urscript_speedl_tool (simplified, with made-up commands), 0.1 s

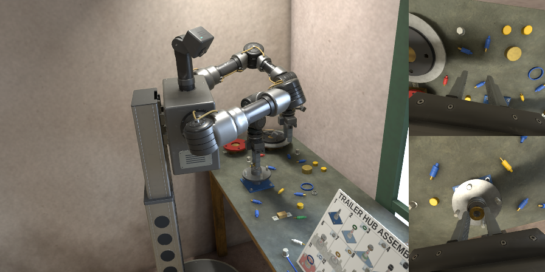R 159 859 1502, 0 100 -1, 21 -1 -98, 30. L 334 829 1672, 0 100 0, 17 0 -99, 39. Base. Camera 971, -4 43 90, 100 9 0

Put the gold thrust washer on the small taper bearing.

right: speedl(in_tool([-0.002, -0.003, 0.040, 0.00, 0.00, 0.00]), a=5)
right: rq_move(200)
left: speedl(in_tool([0.000, 0.000, 0.000, 0.00, 0.00, 0.00]), a=5)
left: rq_move(165)
set_base([0.000, 0.000, 0.00])
